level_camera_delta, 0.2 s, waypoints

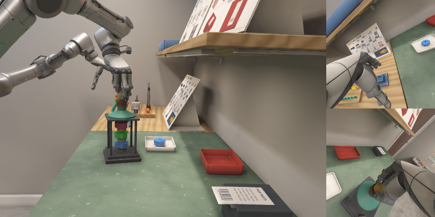R -139 132 958, 0 100 0, 51 0 -86, 23, tips 15 28 134, 27 66 135, 7 68 135, -11 45 63. L -270 144 1323, 0 100 0, -92 0 -38, 104, tips 9 10 133, 25 -112 135, 6 -113 135, -11 -113 131. Base. Camera 360, 1 18 98, 100 -3 0

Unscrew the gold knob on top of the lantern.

R501500502501448500485t501521494i498488496m500489496r500501498 L500500500500500500500
